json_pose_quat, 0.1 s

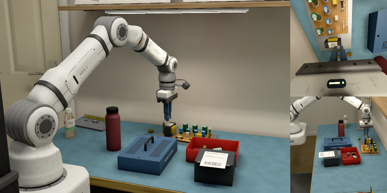R 711 -175 93, 1 0 -100, -99 11 -1, 8. Base. Camera -681 -627 546, 90 36 -24, 37 -93 -2
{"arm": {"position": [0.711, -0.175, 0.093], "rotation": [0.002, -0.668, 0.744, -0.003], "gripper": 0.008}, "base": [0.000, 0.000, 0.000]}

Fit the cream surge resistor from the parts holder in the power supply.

{"arm": {"position": [0.706, -0.215, 0.090], "rotation": [0.002, -0.671, 0.741, -0.003], "gripper": 0.000}}
